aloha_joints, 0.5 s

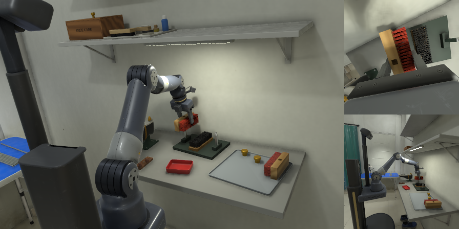R joints -1 51 52 -5 62 20, 704 -11 139, 25 -8 -96, -31 -95 -1, 55. Torso joints 494. Base. Camera -600 -501 697, 86 37 -35, 36 -93 -11
[-0.010, 0.895, 0.902, -0.089, 1.089, 0.353, 0.50, 0.494, 0.000, 0.000, 0.000]

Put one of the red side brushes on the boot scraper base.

[-0.011, 0.935, 0.943, -0.093, 1.009, 0.363, 0.41, 0.494, 0.000, 0.000, 0.000]
